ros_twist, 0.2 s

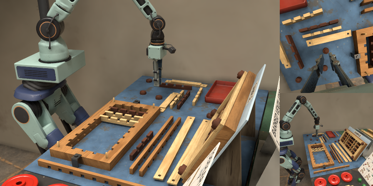R 478 160 91, 0 -1 -100, -9 -100 1, 22. Base. Camera 871 -1296 658, -29 88 -38, 95 30 -3

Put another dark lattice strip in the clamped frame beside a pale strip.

twist: {linear: {x: 0.073, y: 0.213, z: 0.001}, angular: {x: 0.01, y: -0.01, z: 0.04}}
gripper: {position: 0.022}
cmd_vel: {linear: {x: 0.000, y: 0.000}, angular: {z: 0.00}}
